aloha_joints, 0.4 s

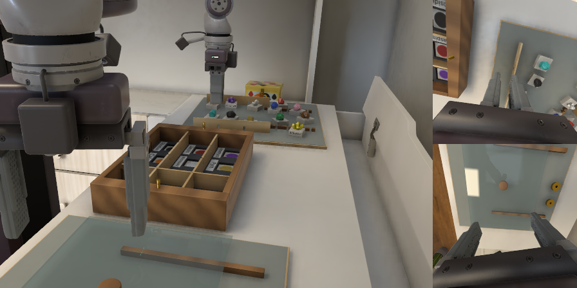R joints 46 43 25 90 1 22 28, 341 -480 172, 0 0 -100, 96 27 0, 94. L joints 4 16 78 81 9 5 -8, 317 202 103, 0 -1 -100, -8 100 -1, 20. Torso joints 823. Base. Camera 519 -747 361, -19 91 -37, 98 22 2
[0.065, 0.271, 1.370, 1.418, 0.150, 0.079, -0.136, 0.21, 0.806, 0.743, 0.431, 1.576, 0.010, 0.389, 0.483, 1.00, 0.823, 0.000, 0.000, 0.000]

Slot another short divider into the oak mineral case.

[0.154, 0.380, 1.337, 1.378, 0.003, 0.039, -0.072, 0.21, 0.806, 0.742, 0.431, 1.576, 0.008, 0.388, 0.484, 1.00, 0.823, 0.000, 0.000, 0.000]
